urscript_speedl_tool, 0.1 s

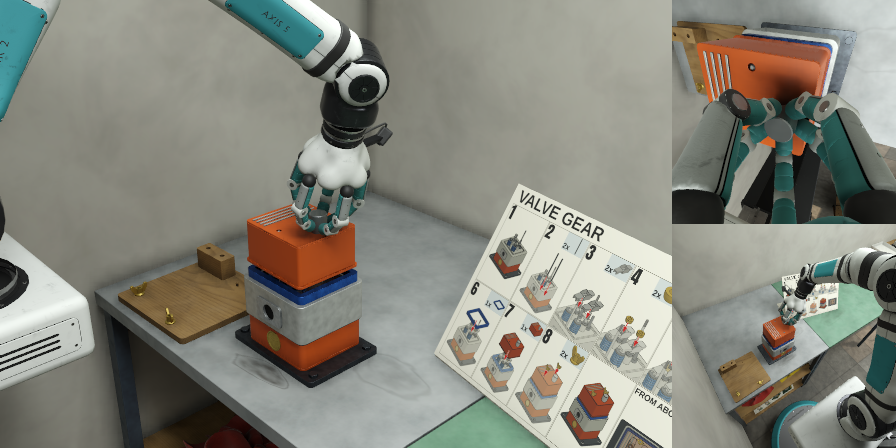R -31 512 1126, -22 94 27, -17 23 -96, 21, tips 0 -18 146, 15 -5 146, 10 15 145, -12 16 146, -20 -6 146. Base. Camera 755, -1 42 91, 100 1 0

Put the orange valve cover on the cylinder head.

speedl(in_tool([0.011, 0.006, 0.025, 0.00, 0.00, 0.00]), a=5)
rq_move(245)
set_thumb([0.000, 0.000, 0.000])
set_index([0.000, 0.000, 0.000])
set_middle([0.000, 0.000, 0.000])
set_ring([0.000, 0.000, 0.000])
set_little([0.000, 0.000, 0.000])
set_base([0.000, 0.000, 0.00])
